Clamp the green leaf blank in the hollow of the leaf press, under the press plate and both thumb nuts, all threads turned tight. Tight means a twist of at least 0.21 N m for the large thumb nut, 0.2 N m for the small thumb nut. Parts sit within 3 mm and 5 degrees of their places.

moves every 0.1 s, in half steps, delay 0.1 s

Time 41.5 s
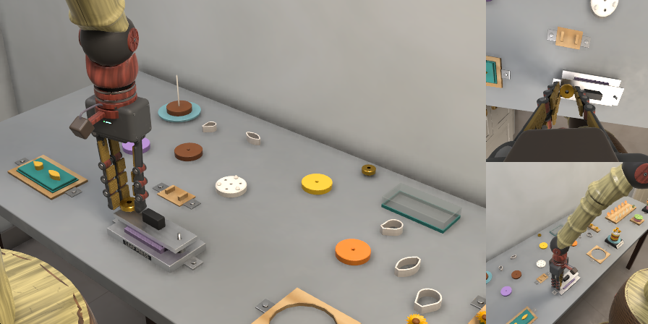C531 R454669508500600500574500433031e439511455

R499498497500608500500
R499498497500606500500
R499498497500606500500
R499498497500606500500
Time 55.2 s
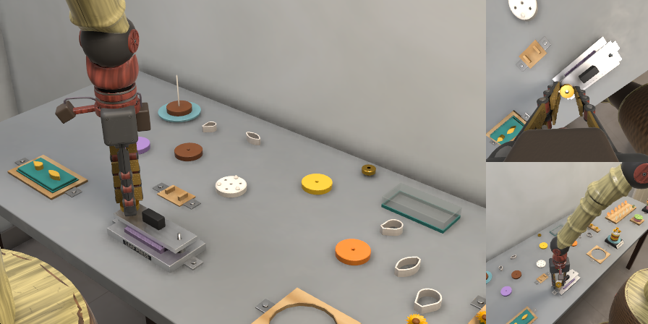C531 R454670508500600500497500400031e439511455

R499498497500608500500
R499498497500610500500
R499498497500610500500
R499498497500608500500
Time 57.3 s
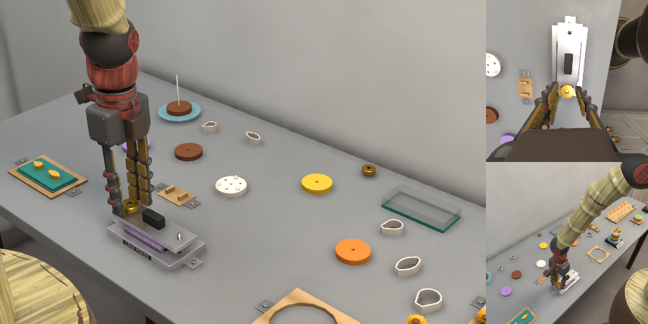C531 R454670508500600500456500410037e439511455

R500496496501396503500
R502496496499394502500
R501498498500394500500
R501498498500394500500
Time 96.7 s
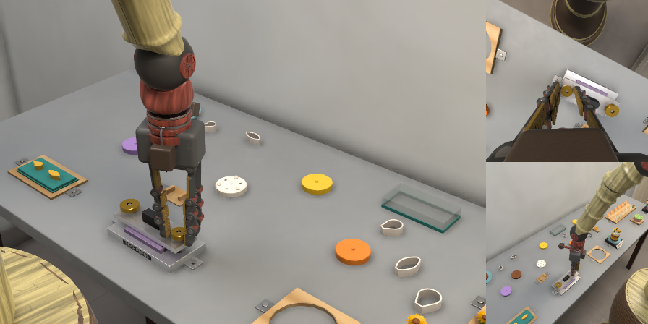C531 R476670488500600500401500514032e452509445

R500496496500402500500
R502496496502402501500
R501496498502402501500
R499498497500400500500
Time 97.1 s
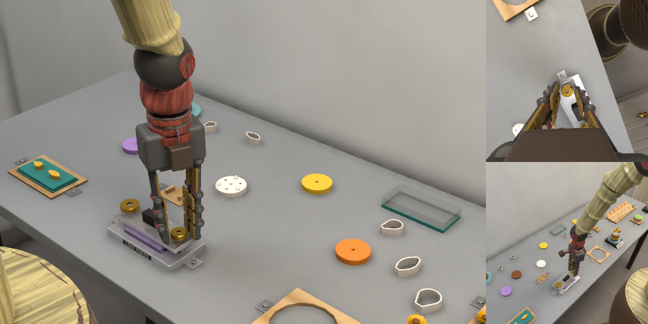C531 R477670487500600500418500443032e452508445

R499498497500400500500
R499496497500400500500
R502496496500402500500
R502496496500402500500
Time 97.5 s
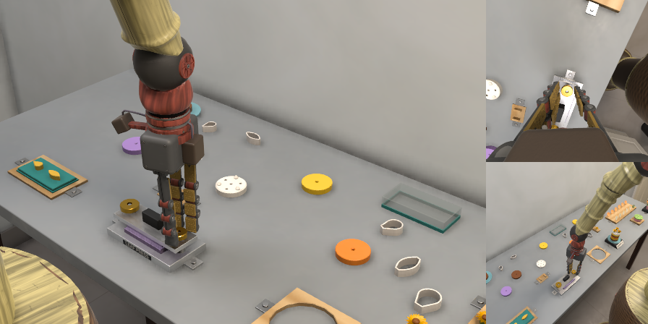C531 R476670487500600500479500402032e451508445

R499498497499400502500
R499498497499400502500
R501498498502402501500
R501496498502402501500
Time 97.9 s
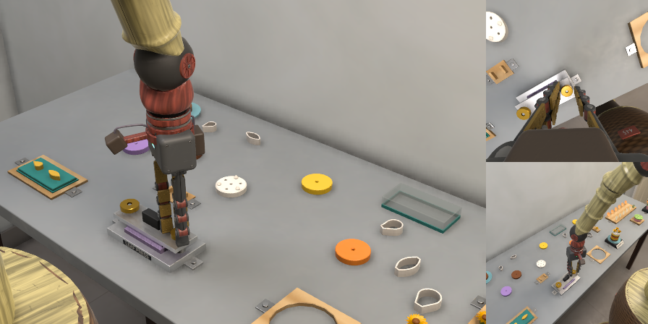C531 R476670487500600500551500414032e452509445

R500496496500400500500
R499496497500400500500
R501496498500400500500
R501496498500402500500
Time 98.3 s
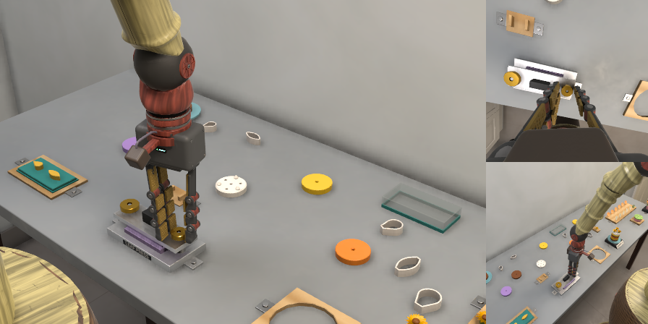C531 R476670487500600500596500472032e452508445

R501498498502402501500
R499498497502408501500
R500498496500442500500
hold
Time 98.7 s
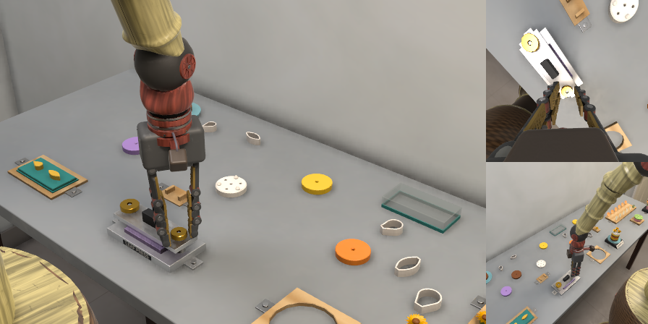C531 R476670487500600500594500533032e452508445

R501496498500496500500
R501496498500500500468
hold
hold
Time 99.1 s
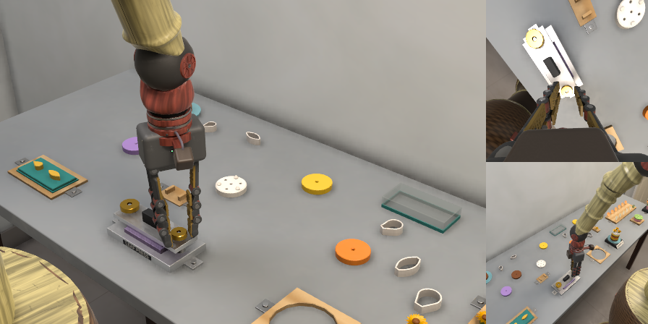C531 R477670487500600500594500534032e452509445

hold
hold
hold
hold
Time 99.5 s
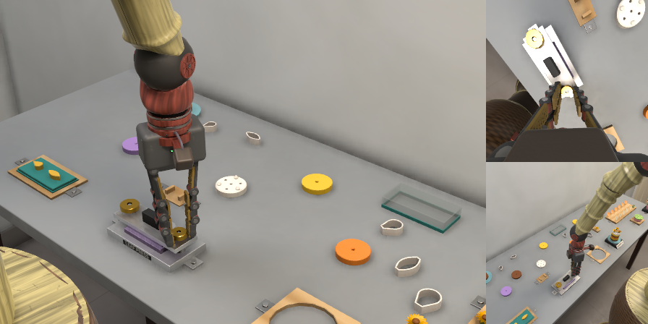C531 R477670487500600500594500534025e452509445

hold
R499496497500508500500
R499496497500546500500
R499496497500586500500
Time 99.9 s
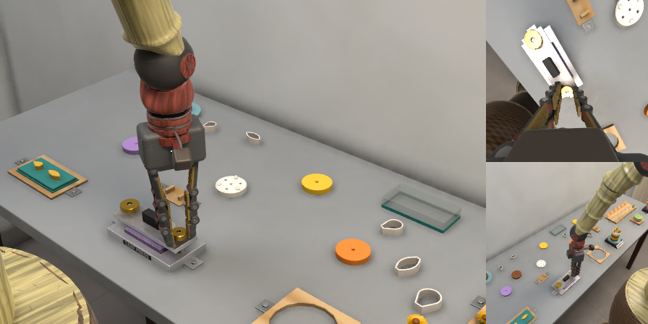C531 R477670487500600500598500520025e452509445

R499496497500604500500
R499496497501608498500
R499496497501610498500
R501498498500610500500
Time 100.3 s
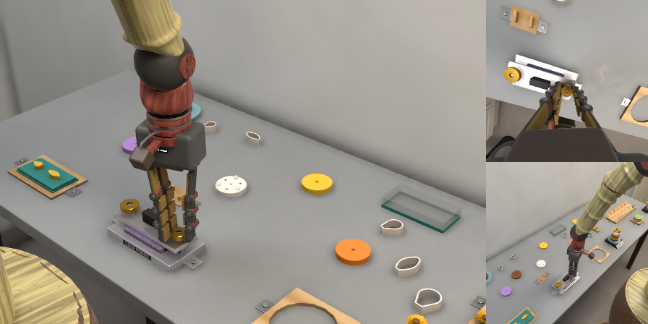C531 R476670487500600500582500443025e452508445

R501498498500610500500
R501498498500610500500
R501498498500608500500
R501498498498604499500
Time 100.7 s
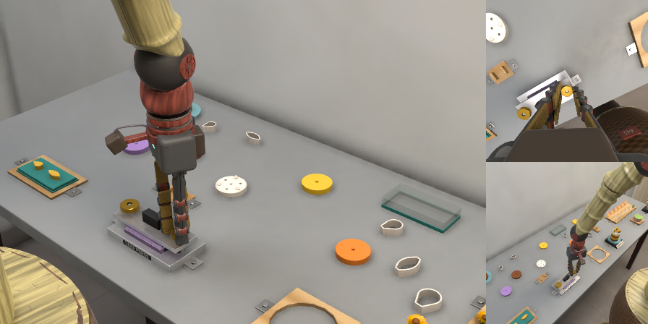C531 R476670487500600500514500401025e452509445

R501498498498588499500
R501498498500566500500
R499496497500548500500
R499496497501536498500
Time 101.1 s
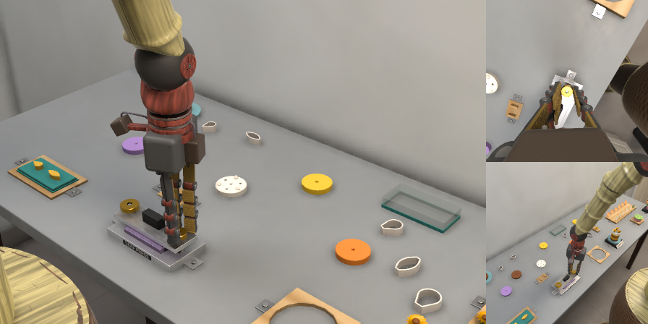C531 R476670487499600500463499407025e452509445

R499496497501526498500
R499496497500518500500
R501496498500510500500
hold
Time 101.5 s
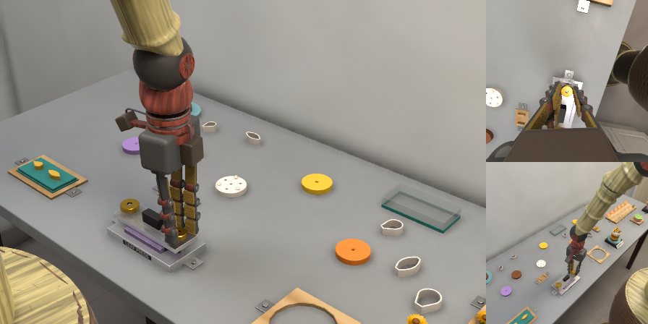C531 R476670487500600500451500413025e452509445

hold
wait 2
R501496498502502501510
R501496498502502501509
R501496498500502500500
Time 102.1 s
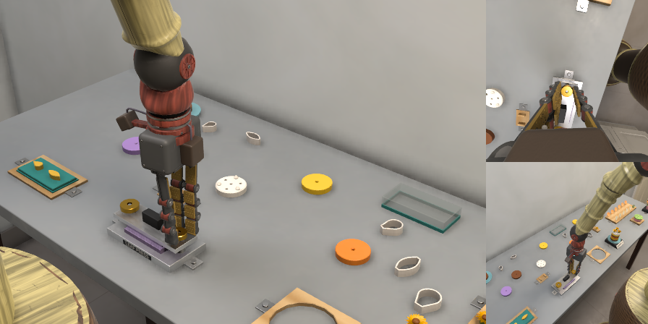C531 R476670487500600500450500413025e452509445

hold
hold
R500498496
hold
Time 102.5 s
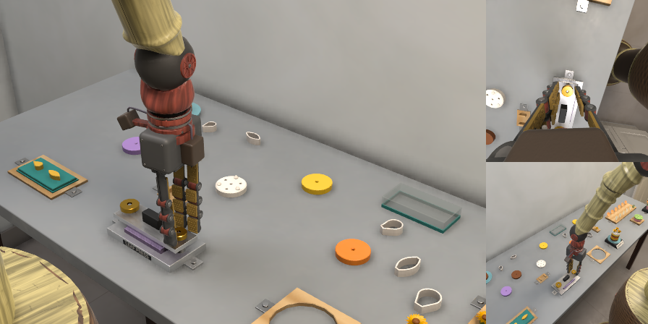C531 R477670487500600500450500414034e452509445

hold
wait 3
R499482497
R495466502
R472452522500502500500
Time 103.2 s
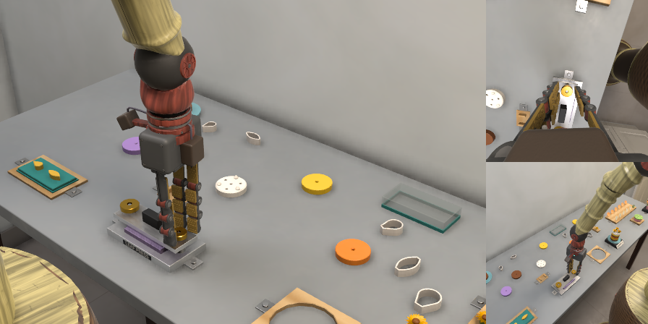C531 R476668488500600500450500414034e450506443

R444450545500504500507
R426468565500506500500
R419494571500506500500
R431516561
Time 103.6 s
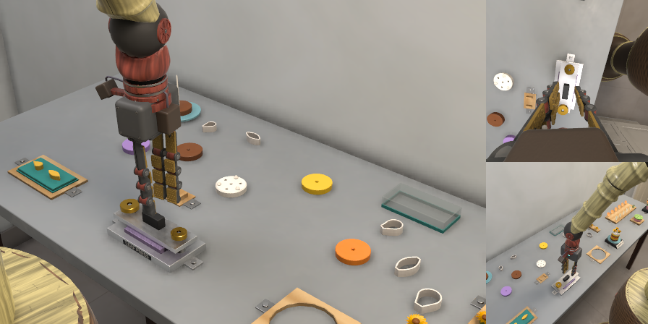C531 R464660499501600500447500415034e441505447

R451528546501504503500
R472530522
R489528506
R496522498
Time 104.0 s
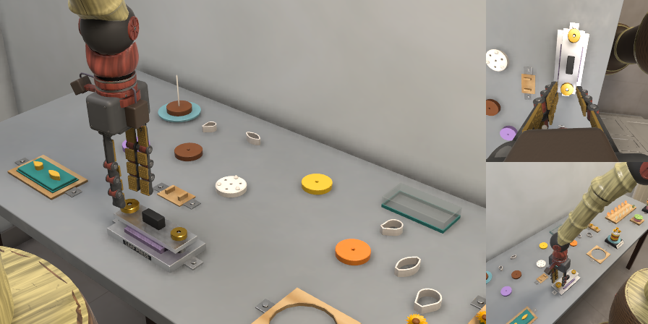C531 R455667508500600499445499417041e439509454

R499518497
hold
hold
R501496498
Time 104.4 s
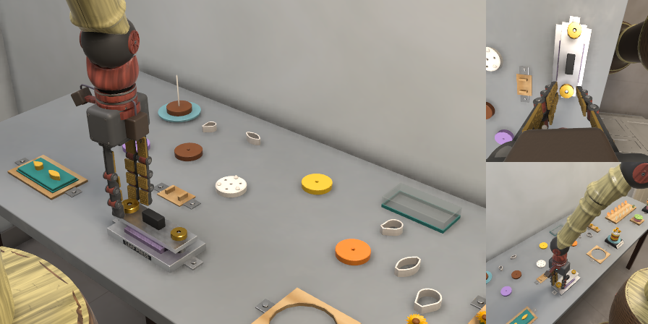C531 R454670508500600500445500417041e440511456

hold
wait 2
R499498497501500498460
hold
hold
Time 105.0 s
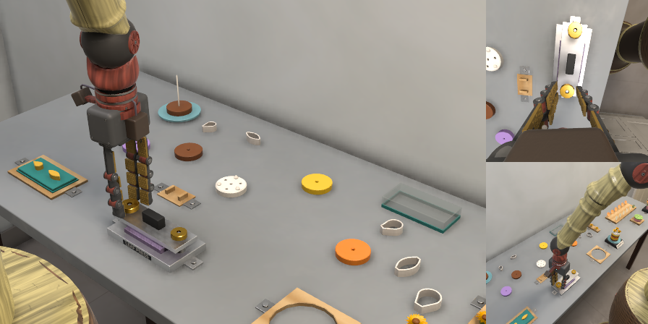C531 R454670508500600500445500417041e439511456

hold
hold
hold
hold
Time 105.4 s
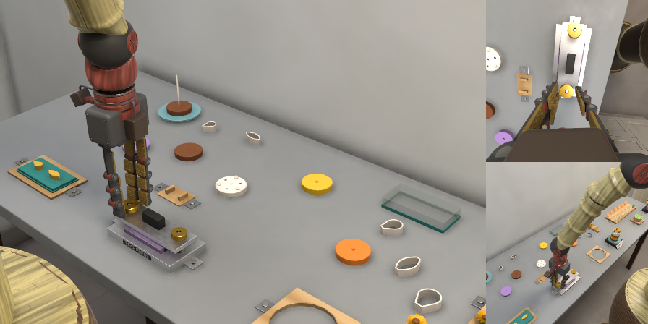C531 R454670508500600500445500417032e439511456

hold
hold
hold
R500496496500506500500
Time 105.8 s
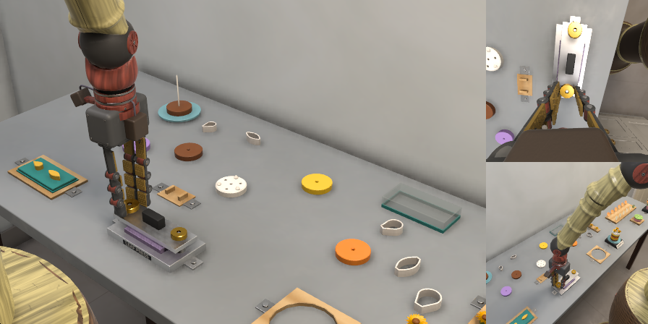C531 R454670508500600500445500417031e439511456

R502496496500518500500
R501496498500526500500
R499496497500524500500
R499496497500516500500
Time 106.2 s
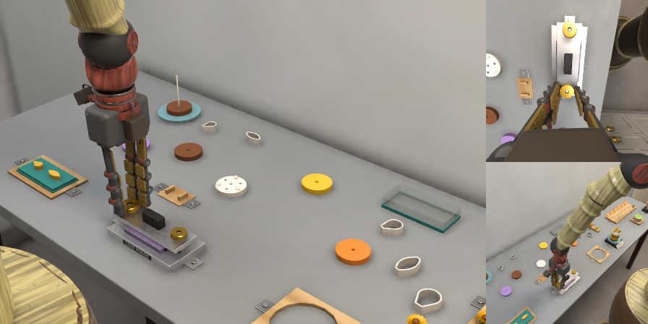C531 R454670508500600500435500424031e439511456

hold
hold
R502496496500502500510
R502496496500502500507
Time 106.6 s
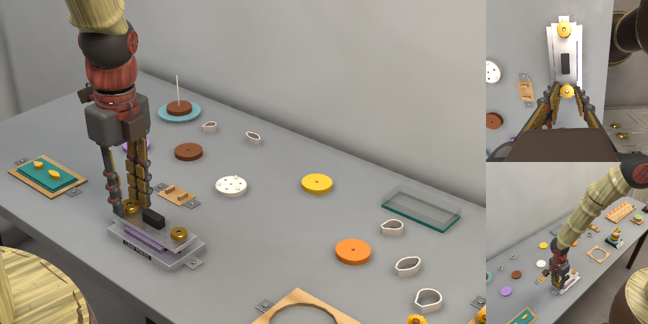C531 R454670508500600500432500427031e439511456

hold
hold
hold
hold
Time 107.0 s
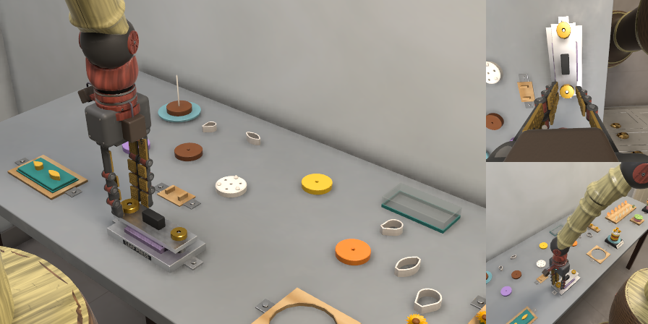C531 R455670508500600500431500427038e439511456

hold
hold
R499480497e495502487
R499460497e494488471
R499428497502500501500e490470458
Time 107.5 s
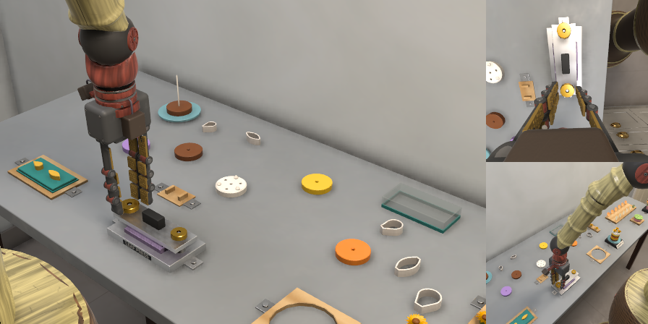C531 R454667508500600500431500427038e438510452

R501404498502500501522e487454450
R500404496
R499416497
R500440500
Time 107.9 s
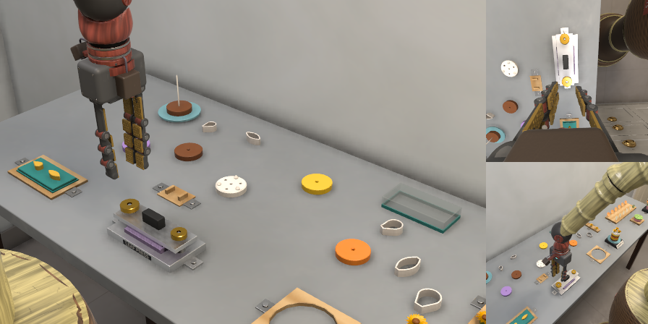C531 R454647508500600501431501427040e435500440

R500464500
R501482498
hold
hold
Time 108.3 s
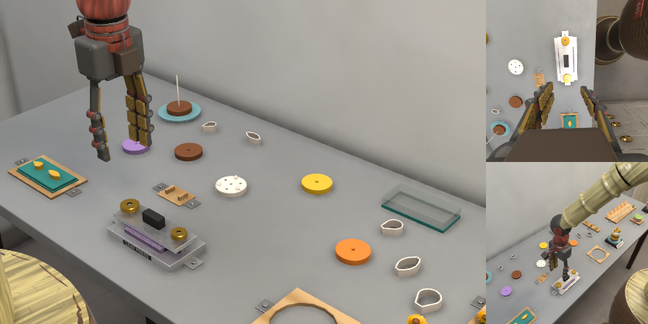C531 R454643508500600501431501427060e434498437

hold
hold
hold
hold
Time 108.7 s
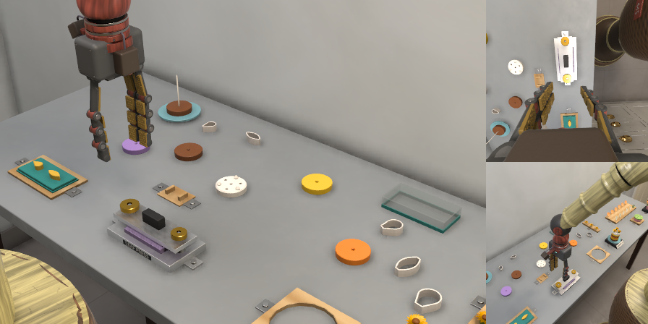C531 R454643508500600501431500427060e434498437

hold
hold
hold
hold
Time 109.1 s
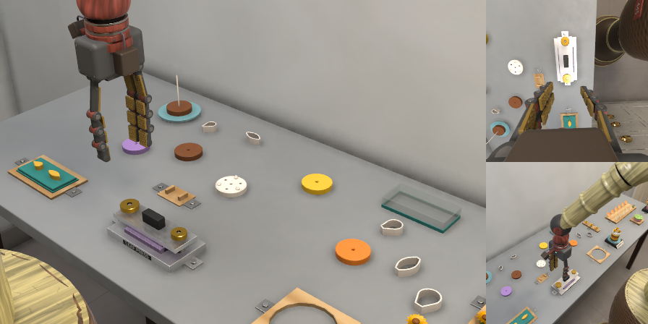C531 R454643508500600500431500427060e434498437

done
